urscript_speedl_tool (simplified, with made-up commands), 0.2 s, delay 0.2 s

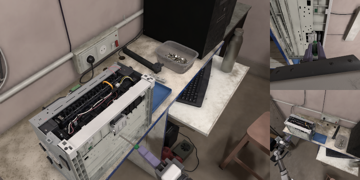R 17 574 334, -69 -3 73, -17 -97 -20, 15. Camera 1521, -1 70 71, 100 1 0

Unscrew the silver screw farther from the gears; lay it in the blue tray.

speedl(in_tool([0.005, -0.004, 0.043, 0.02, 0.00, 0.07]), a=5)
rq_move(255)
